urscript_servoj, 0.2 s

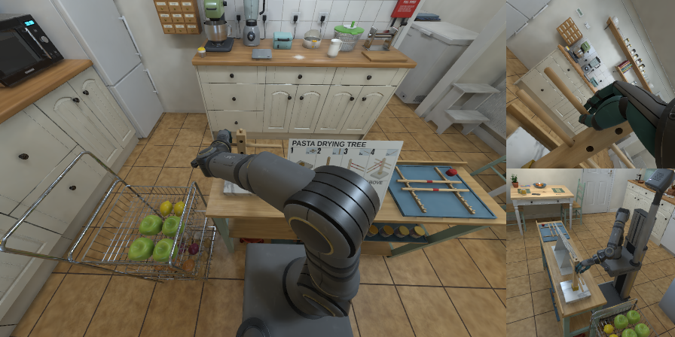R joints -59 12 -11 111 -85 47 107, 484 269 243, 50 -12 -86, 87 1 50, 8, tips 13 30 105, 18 50 105, 4 50 106. Torso joints 481. Base. Camera 15 162 687, 62 2 -78, 3 -100 0
servoj([-1.0276, 0.2008, -0.1843, 1.9392, -1.4900, 0.8221, 1.8733])
rq_move(229)
set_thumb([0.013, 0.030, 0.105])
set_index([0.018, 0.050, 0.105])
set_middle([0.004, 0.050, 0.106])
set_torso([0.481])
set_base([0.000, 0.000, 0.0000])

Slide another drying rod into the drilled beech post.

servoj([-1.0281, 0.2017, -0.1842, 1.9382, -1.4891, 0.8228, 1.8727])
rq_move(222)
set_thumb([0.013, 0.029, 0.104])
set_index([0.018, 0.052, 0.105])
set_middle([0.004, 0.052, 0.106])
